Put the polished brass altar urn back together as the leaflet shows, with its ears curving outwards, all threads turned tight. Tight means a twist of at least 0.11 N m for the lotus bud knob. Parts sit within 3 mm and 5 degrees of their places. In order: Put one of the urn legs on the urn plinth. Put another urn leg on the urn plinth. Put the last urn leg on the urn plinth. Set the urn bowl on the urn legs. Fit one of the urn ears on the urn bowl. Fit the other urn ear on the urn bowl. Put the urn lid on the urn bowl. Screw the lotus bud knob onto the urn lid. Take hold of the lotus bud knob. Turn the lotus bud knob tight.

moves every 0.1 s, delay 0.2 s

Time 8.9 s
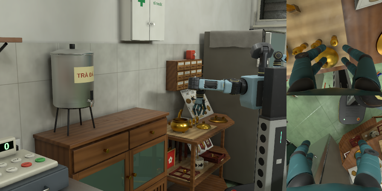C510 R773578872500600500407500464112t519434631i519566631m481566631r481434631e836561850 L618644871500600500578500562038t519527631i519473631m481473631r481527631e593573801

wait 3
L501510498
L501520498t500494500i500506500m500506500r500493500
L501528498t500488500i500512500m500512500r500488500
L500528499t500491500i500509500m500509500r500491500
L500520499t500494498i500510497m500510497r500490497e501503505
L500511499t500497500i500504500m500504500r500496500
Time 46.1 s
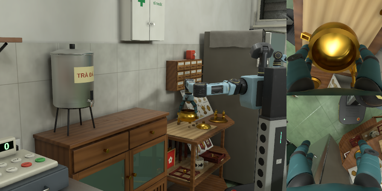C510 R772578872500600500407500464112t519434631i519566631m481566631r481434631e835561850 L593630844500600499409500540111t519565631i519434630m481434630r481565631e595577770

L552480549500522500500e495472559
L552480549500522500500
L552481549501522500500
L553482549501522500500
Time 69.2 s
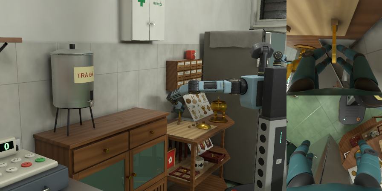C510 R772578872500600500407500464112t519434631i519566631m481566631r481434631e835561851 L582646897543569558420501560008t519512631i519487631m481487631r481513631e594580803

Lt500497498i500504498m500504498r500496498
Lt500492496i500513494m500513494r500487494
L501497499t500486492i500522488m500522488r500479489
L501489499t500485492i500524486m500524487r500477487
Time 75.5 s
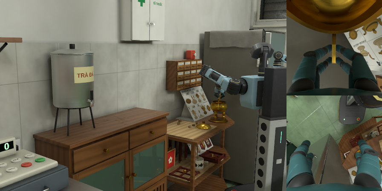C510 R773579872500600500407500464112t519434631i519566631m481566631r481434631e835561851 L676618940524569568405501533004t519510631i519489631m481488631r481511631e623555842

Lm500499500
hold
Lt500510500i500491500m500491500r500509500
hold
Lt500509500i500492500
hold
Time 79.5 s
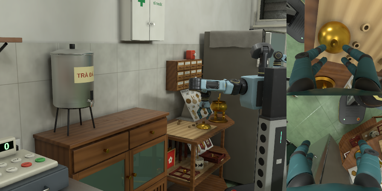C510 R773578872500600500407500464112t519434631i519566631m481566631r481434631e835561851 L624648854500600500407500537037t519527631i519473631m481473631r481527631e593573787

L501521500t500488500i500512500m500512500r500488500
L501521500t500488500i500512500m500512500r500488500e499508506
L500515500t500494500i500506500m500506500r500494500
L500508499t500495498i500509497m500509497r500491497
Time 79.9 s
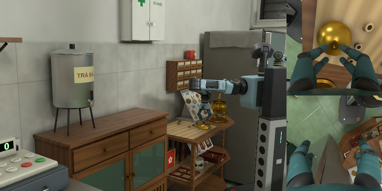C510 R773578872500600500407500464112t519434631i519566631m481566631r481434631e835561851 L625653854500600500407500537019t519517631i519482631m481482631r481518631e592574789

Lt500487494i500520490m500518491r500482491
Lt500480490i500531483m500528484r500473484
Lr500478487
Lt500480491i500531484m500519490r500482490
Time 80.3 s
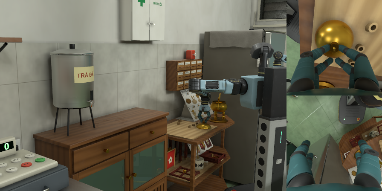C510 R773578872500600500407500464112t519434631i519566631m481566631r481434631e835561851 L625655854500600500407500537015t518516630i519484631m481495626r481506626e592575789

Lm500518490
hold
L501498500
L502487502500499500500
L503474507
L506458515500498500500
L509448523500497500500
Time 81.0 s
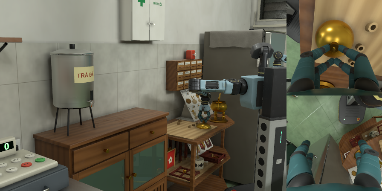C510 R772578872500600500407500464112t519434631i519566631m481566631r481434631e835561851 L625653855500600500407500536015t518515630i519484631m481495627r481505627e592574789

L512440530500496500500
L514438534500495500500
L516438537500495500500e509470537
L517439538500495500500
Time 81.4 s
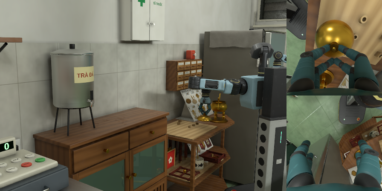C510 R772578872500600500407500464112t519434631i519566631m481566631r481434631e835561851 L628636863500600500405500533015t518515630i519484631m481495627r481505627e593569796

L517440540500494500500
L518442542500493500500
L519444544500492500500
L520447546500491500500
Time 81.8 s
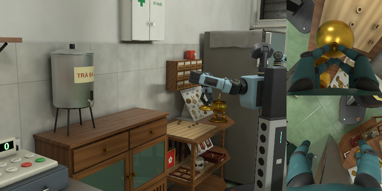C510 R773578872500600500407500464112t519434631i519566631m481566631r481434631e835561851 L633617876500600500404500526015t518515630i519484631m481495627r481505627e597560808

L522450548501490500500
L524454551501488500500
L528460553501487500500
L533468554501485500500
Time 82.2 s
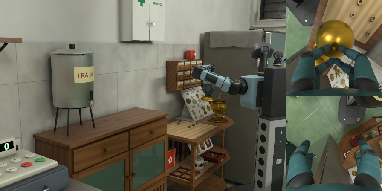C510 R773578872500600500407500464112t519434631i519566631m481566631r481434631e835561851 L639601891500600499401500516015t518515630i519484631m481495627r481505627e606552823

L541480553501485500500
L547493549501485500500
L551508544501486501500
L551521538501487501500
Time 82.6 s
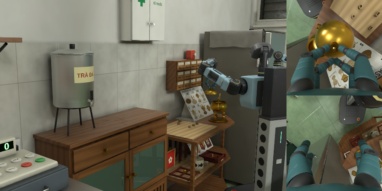C510 R773579873500600500407500464112t519434631i519566631m481566631r481434631e835561851 L651593908501600499400501500015t518515630i519484631m481495627r481505627e622549838

L544534529501489501500i500531482m500518489
L533541520502492500500
L519542511
L509536505
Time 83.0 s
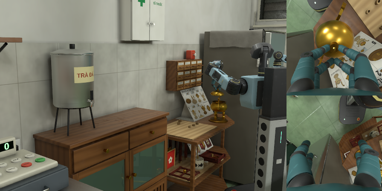C510 R773579873500600500407500464112t519434631i519566631m481566631r481434631e835561851 L666602919500600499401500487015t518515630i519484631m481495627r481505627e636553849

L503524501501499500500
hold
hold
hold
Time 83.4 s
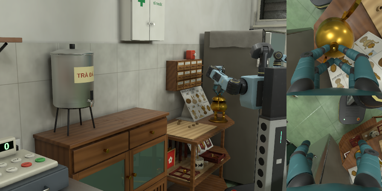C510 R773579873500600500407500464112t519434631i519566631m481566631r481434631e835561851 L669611921500600500401500485015t518515630i519484631m481495627r481505627e637557851

hold
hold
L499499498
hold
L499499497
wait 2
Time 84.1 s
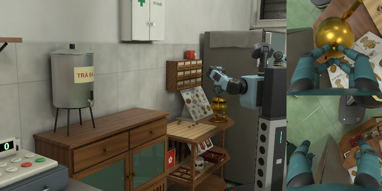C510 R773579873500600500407500464112t519434631i519566631m481566631r481434631e835561851 L669612921500600500401500485015t518515630i519484631m481495627r481505627e637557851

L499498498
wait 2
L499499499
L499502499499500500500
L499504499
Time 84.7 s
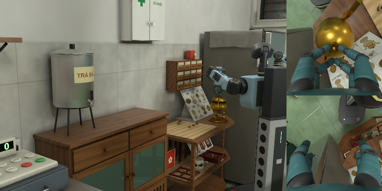C510 R773579873500600500407500464112t519434631i519566631m481566631r481434631e835561851 L668612921500600500401500485015t518515630i519484631m481495627r481505627e637557850

L499505499
L500506499
L500506498
L500506498
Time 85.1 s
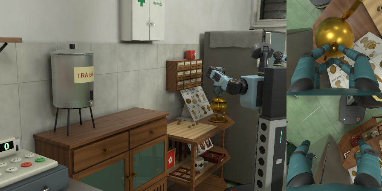C510 R773579873500600500407500464112t519434631i519566631m481566631r481434631e835561851 L668614921500600499401500485015t518515630i519484631m481495627r481505627e637558851

L499505498
Lt500482492
L499498499
hold
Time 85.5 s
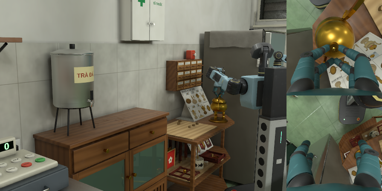C510 R773579872500600500407500464112t519434631i519566631m481566631r481434631e835561851 L668615921500600499401500485015t518515630i519484631m481495627r481505627e637559851

hold
hold
hold
hold
L499499499500500498500
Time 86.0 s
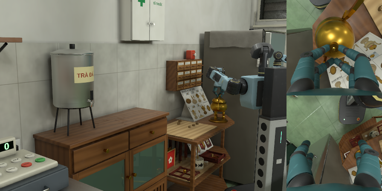C510 R773579872500600500407500464112t519434631i519566631m481566631r481434631e835561851 L668615921500600499401500485015t518515630i519484631m481495627r481505627e637559851

L499498499500500496500i499532481
L500499499499500495500
L500501499
L499504498
L498505499500500498500
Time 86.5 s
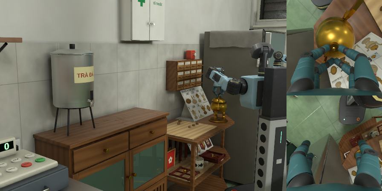C510 R773579872500600500407500464112t519434631i519566631m481566631r481434631e835561851 L668615921504600498401504485015t519515630i519484631m481495627r481505627e636559851

L498505499500500498500
hold
hold
hold
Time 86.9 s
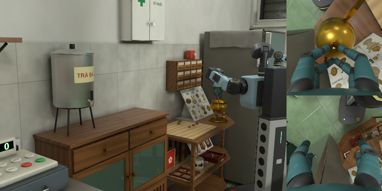C510 R773579872500600500407500464112t519434631i519566631m481566631r481434631e835561851 L668616921506600498401505485015t518515630i519484631m481495627r481505627e635560851

L499499499
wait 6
Lm500517489r500483490
Lt500487495i500524488m500511493r500489493
Lt500496499i500507497m500502498r500498498
Lt500501500i500499500m500496500r500504500
Lt500503500i500497500m500494501r500506501
Lt500506500i500495500m500491501r500509501
